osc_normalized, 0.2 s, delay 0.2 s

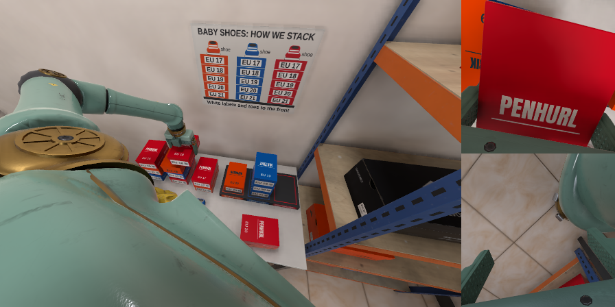R 26 -310 561, 0 0 -100, 1 100 0, 110. L 305 527 951, 1 0 -100, 53 -85 0, 98. Base. Head 41 50. Camera 86 50 1506, 48 42 -77, 65 -76 0

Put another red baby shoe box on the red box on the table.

[0.000, 0.000, 0.000, 0.000, 0.000, 0.000, -1.00, 0.063, -0.163, -0.210, 0.005, 0.008, -0.018, -0.70, 0.000, 0.000, 0.000, 0.000, 0.000]
